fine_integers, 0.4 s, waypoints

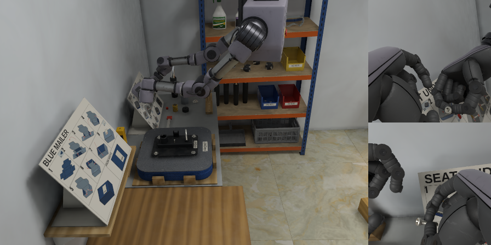R 684 -27 257, -13 70 -70, 99 6 -12, 0, tips 15 38 107, 21 51 109, 5 44 67, -12 42 58, -28 39 53. L 679 7 300, 18 -67 -72, -76 37 -53, 19, tips 15 -22 108, 23 -70 110, 5 -43 74, -11 -40 66, -27 -38 59. Base. Camera -137 1562 1143, 30 -80 -52, -95 -31 -7
68383,-2732,25672,-17043,-17284,-5902,0,1534,3826,10731,2120,5082,10896,500,4378,6684,-1162,4176,5840,-2751,3925,5292,67883,694,30032,12689,-24633,10909,1939,1509,-2249,10823,2304,-7039,10955,500,-4339,7404,-1133,-4036,6577,-2711,-3792,5938,0,0,0

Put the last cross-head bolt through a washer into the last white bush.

68669,-2255,26310,-16810,-17333,-6035,45,1654,4123,10606,2120,4771,10677,500,4379,6605,-1166,4174,5848,-2753,3922,5299,68038,351,29407,12683,-24704,10944,1920,1497,-2304,10826,2257,-6997,10949,500,-4339,7414,-1156,-4055,6503,-2712,-3790,5946,-3,1,0
